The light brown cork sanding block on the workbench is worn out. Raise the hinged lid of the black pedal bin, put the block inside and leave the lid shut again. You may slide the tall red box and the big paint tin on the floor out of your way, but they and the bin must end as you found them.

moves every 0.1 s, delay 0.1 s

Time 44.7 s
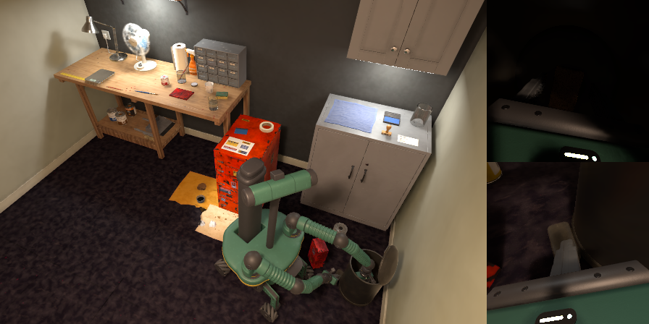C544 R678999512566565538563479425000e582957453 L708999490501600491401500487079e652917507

hold
L500500500
hold
hold
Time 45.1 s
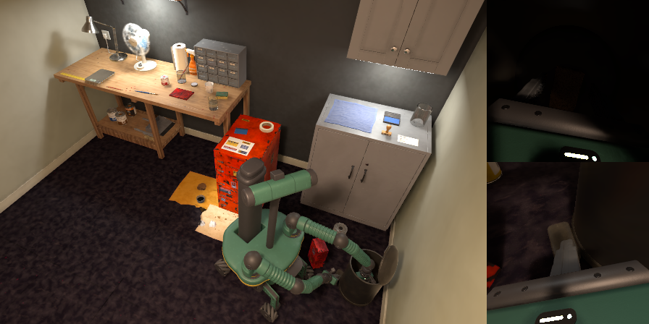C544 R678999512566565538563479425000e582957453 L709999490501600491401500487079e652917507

L500493500
L500485501499500499500
L499472501498500499500
L499462501497500500500
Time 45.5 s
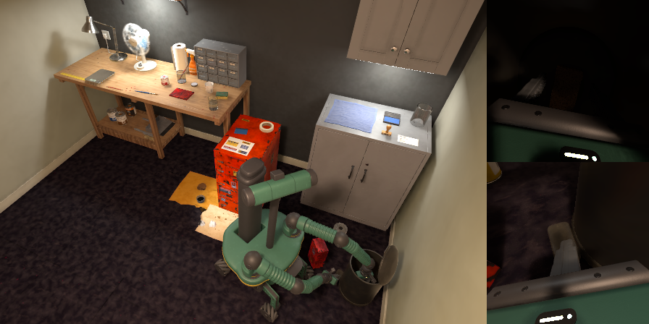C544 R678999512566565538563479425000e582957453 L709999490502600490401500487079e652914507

L499455501496500500500
L499452502496500500500
L499450502495500500500
L499450501495500500500
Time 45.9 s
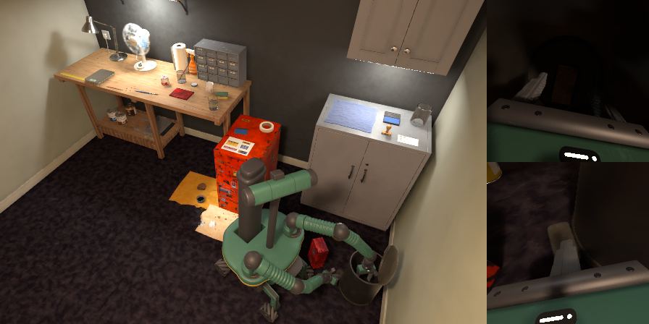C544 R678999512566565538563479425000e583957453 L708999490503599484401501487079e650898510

L498451501494500500500
L497451501493500500500
L498451501490500500500
L498450501488500499500
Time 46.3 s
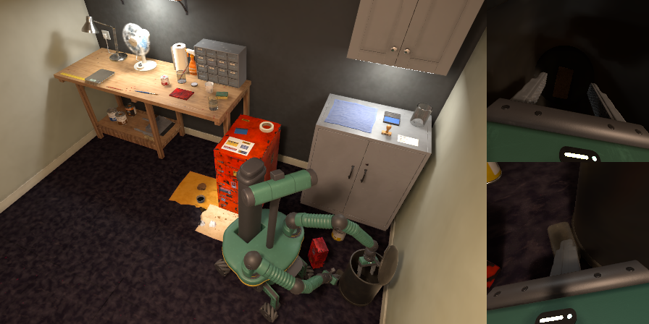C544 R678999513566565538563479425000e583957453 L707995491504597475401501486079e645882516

L497450502487500499500
L496450502486500499500
L496450503485500499500
L497450506484501498500
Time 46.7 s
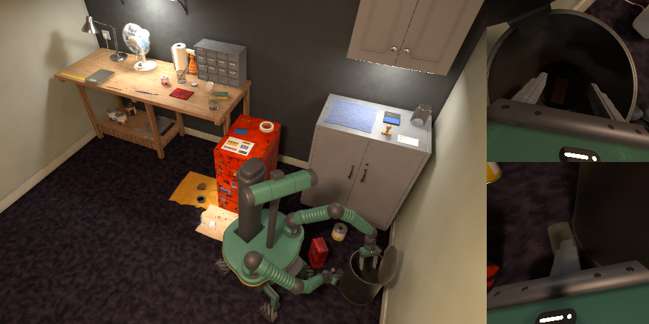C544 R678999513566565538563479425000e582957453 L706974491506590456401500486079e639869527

L497454515485500498500
L496459526485500499500
L495468536487500499500
L495477544489500499500
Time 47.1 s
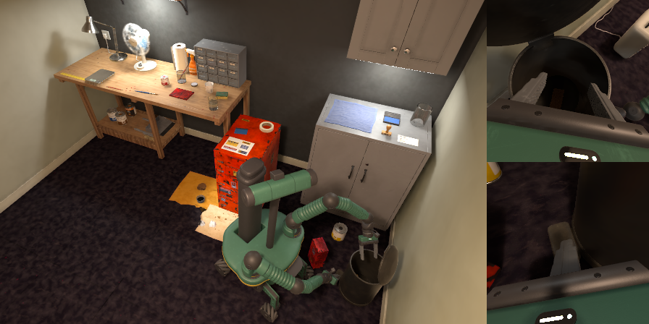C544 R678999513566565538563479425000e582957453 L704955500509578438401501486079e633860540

R499504498 L496482548490499499500
R499501498 L496485550490499500500
R499498499 L496485550491499500500
R499495500 L495485549491500499531
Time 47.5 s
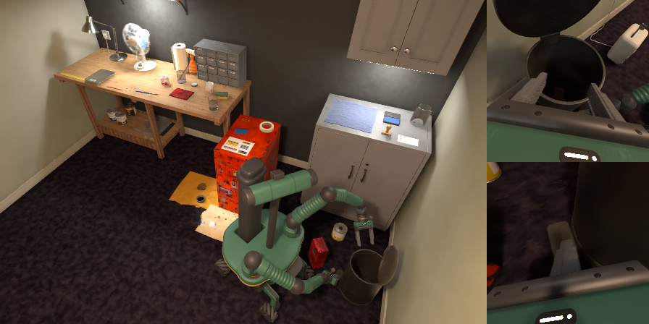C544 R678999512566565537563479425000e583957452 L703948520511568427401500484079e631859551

R500492500 L495486545492500499500
R500491499 L496487540493499499500
R500490500 L497490529495499499500
R500490500 L498494519497500500500
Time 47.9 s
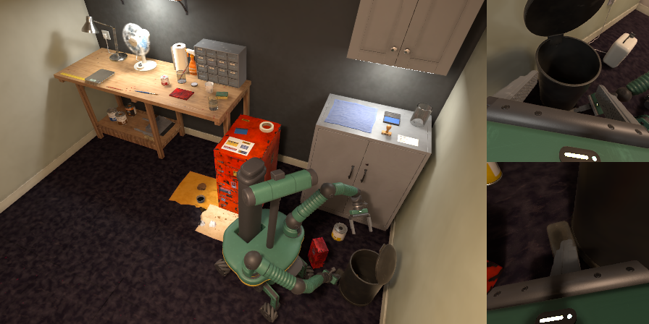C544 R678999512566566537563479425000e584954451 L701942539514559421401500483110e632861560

R500491500 L499497508
R500491500 L499498503499500500500
R499488501
R498483500
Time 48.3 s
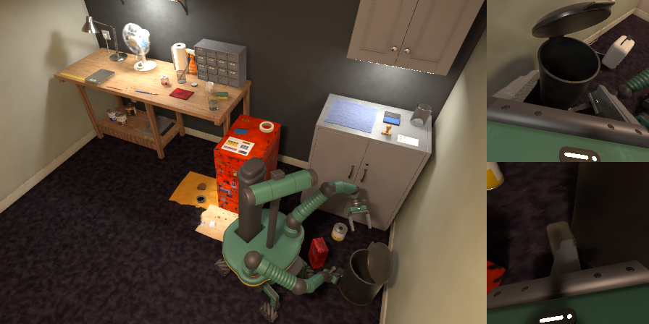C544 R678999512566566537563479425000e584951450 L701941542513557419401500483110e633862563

R494474499e503476488
R490464499e503468483
R486456499e501461480
R482452498
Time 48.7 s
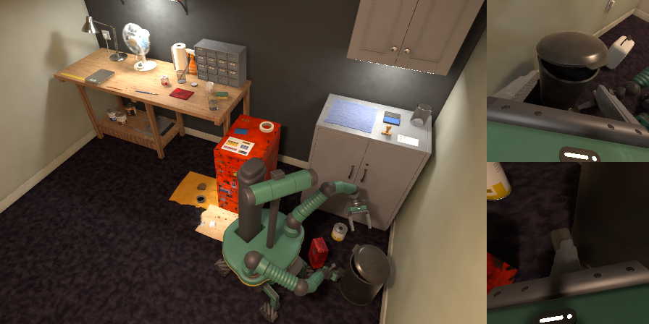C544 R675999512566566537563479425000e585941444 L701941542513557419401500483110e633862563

R477451497
R473454498
R471455498
R472455498500499500540
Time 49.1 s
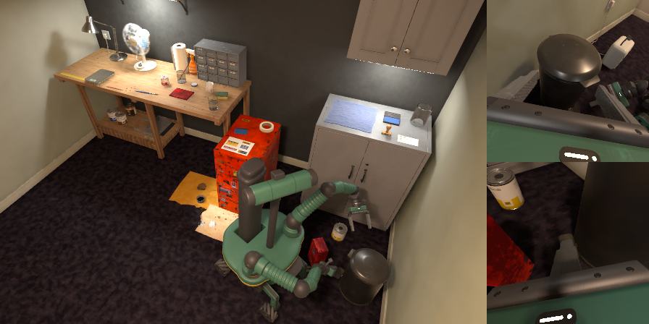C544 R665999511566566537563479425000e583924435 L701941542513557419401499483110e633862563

R479456498500500500540
R488458500500500500540
R495468500500500500540
R498479501501499500540
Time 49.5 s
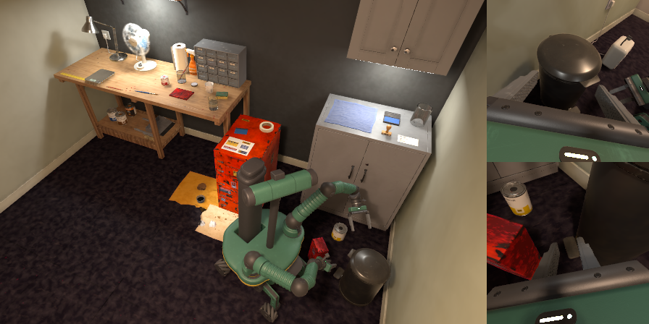C544 R657995510566566536563479425042e578908430 L701941542513557419401500483110e633862563

R499490500500499500540
R500495500500500500540
R500498501500500500532
hold
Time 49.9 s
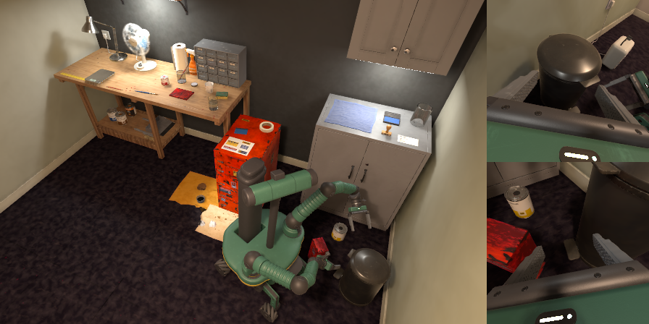C544 R657991510566566537563479425099e577903430 L701941542513557419401500483110e633862563

hold
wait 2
L499497500
hold
hold
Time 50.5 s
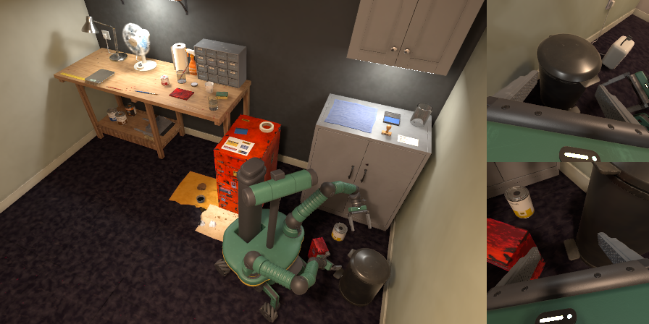C544 R657991510566566537563479425110e577903430 L701941542513557419401500483110e633862563

hold
hold
hold
hold
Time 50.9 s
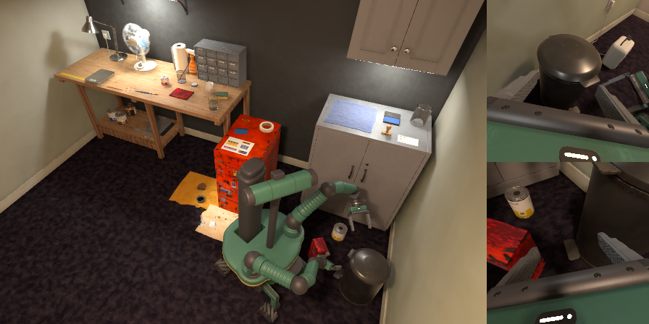C544 R657991510566566537563479425110e577903430 L701941542513557419401500483110e633862563

hold
hold
hold
hold
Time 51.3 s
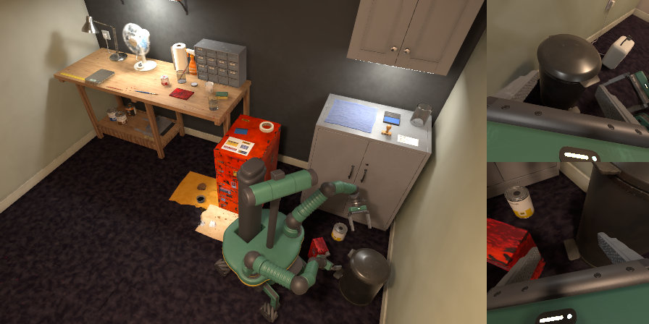C544 R657991510566566537563479425110e577903430 L701941542513557419401500483110e633862563

done
